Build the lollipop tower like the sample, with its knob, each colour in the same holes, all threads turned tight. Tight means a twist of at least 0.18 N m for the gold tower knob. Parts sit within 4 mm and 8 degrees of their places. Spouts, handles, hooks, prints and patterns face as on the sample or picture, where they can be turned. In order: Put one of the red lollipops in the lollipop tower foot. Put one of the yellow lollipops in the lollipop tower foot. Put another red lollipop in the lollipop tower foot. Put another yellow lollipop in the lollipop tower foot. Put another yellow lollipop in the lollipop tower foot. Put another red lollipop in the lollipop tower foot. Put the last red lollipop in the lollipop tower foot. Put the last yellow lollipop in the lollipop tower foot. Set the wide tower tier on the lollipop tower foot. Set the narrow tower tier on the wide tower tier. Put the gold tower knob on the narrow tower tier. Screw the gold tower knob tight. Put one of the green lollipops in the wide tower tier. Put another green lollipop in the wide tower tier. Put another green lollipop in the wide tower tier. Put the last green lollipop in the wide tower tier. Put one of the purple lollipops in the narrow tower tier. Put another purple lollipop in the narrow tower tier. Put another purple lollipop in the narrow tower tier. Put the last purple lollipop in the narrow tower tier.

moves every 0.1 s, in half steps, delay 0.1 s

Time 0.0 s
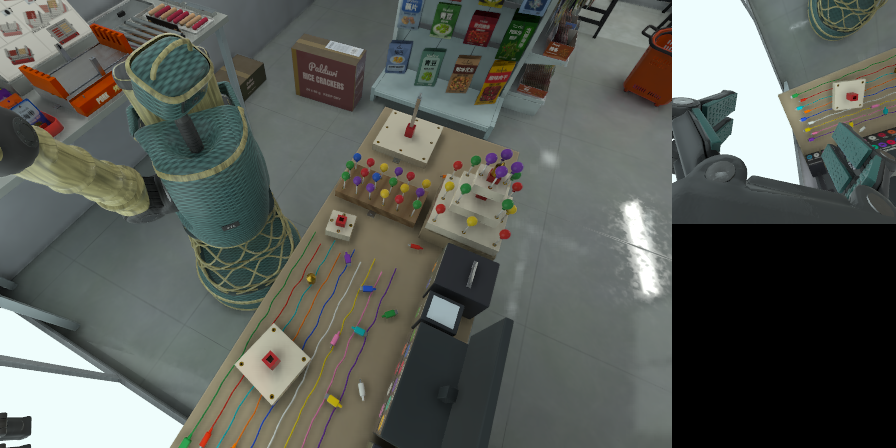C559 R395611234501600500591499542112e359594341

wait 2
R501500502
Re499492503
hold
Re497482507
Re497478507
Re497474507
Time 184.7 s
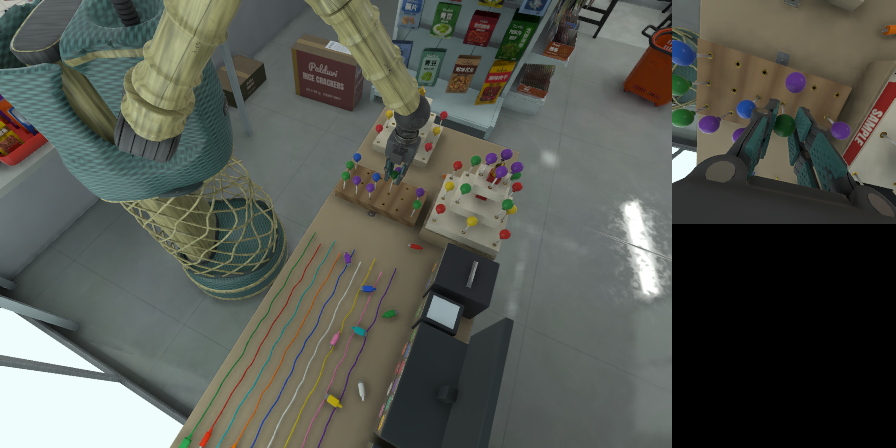C559 R544685404500600500589500455024e467536392

R503428527498492501500e462474503
R502442525498492501500e472480504
R500458526500494500500
R499470529501494502500
R497482537501492502500
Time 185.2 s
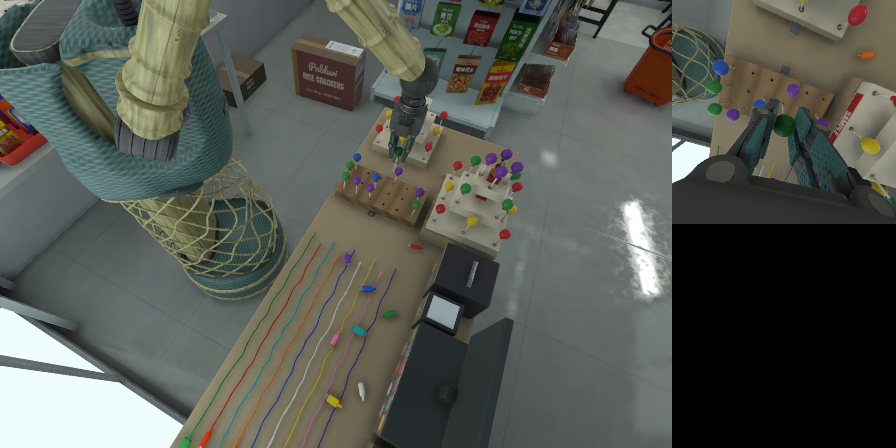C559 R545667411500600500592500461024e457529393

R495490545500488500500
R489496566502484499500
R482496587503480501500e497500525
R475498599503478501500e498500530
R471500601503476501500e496500535
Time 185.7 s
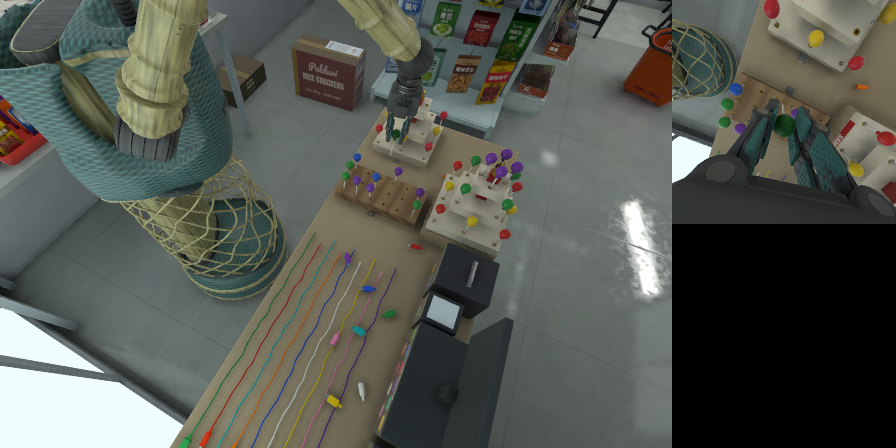C559 R542664427500600501596500473024e456528398

R470500602503476501500e497502537
R471500601502476499500e499504536
R478500592502478499500e503506531
R486500582501480502500e506508529
R495500574501482502500e512512526
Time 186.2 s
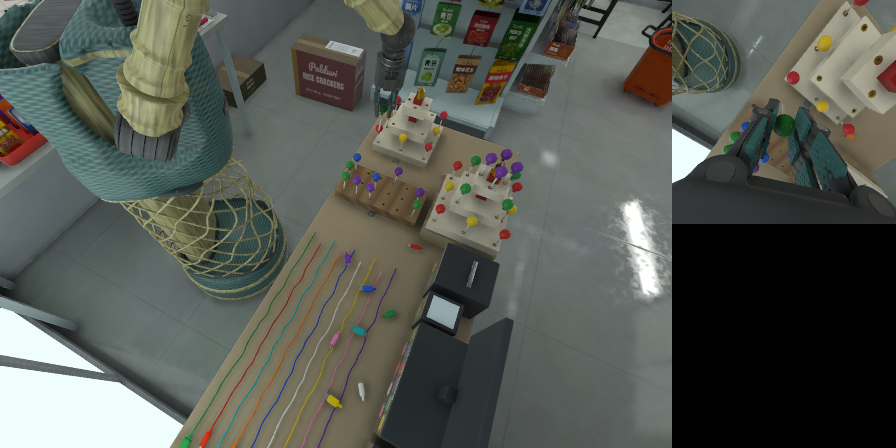C559 R535664454500600501600500495024e455529409

R504500566503484501500
R511500559503484501500
R518500555503486501500
R529500553502486499500
R537500552502486499500
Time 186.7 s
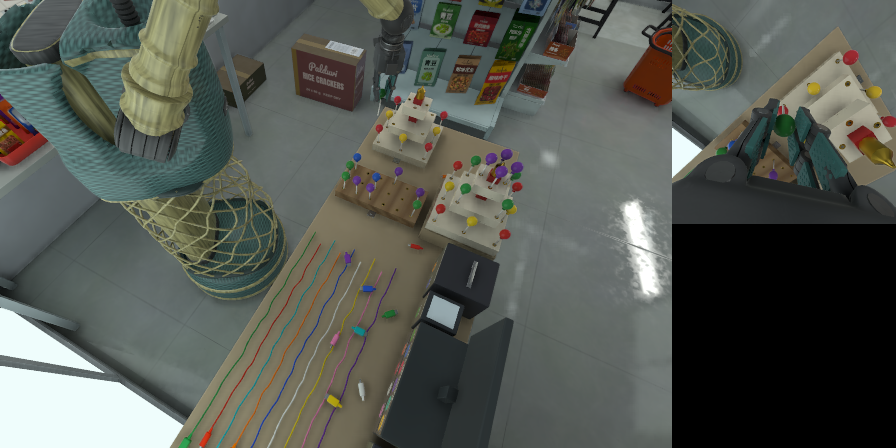C559 R537664471499600502599501511024e459533416

R549500552502484499500
R560500547502484499500e547542515
R572502547502484499500e555550515
R575502545502486499500e554554518
R566504537502488499500
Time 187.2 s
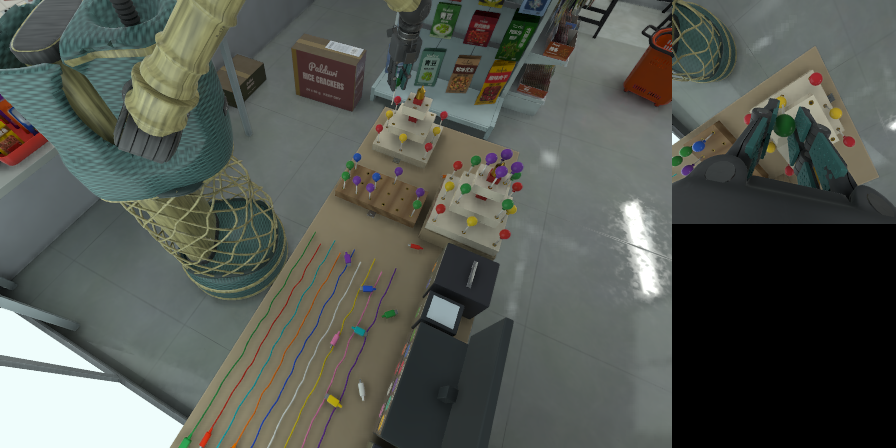C559 R551664485498600503597501525024e471543422

R548508524502492499500
R526514512
R509518504501498497500
R500514500
R497506499500500500500
